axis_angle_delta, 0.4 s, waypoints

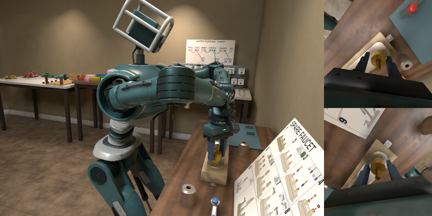R 388 -133 88, 0 0 -100, -63 -77 0, 48. L 390 70 90, 0 1 -100, 82 57 1, 47. Base. Camera 410 -904 458, -28 92 -26, 95 30 3

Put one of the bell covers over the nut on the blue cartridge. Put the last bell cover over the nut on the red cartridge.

right position: -0.4 -0.8 5.7; rotation: 0.00 0.00 1.00 12.7; gripper: 7.2
left position: 0.2 0.0 5.0; rotation: -0.03 -0.02 1.00 14.6
base: 0.0 0.0 0.0
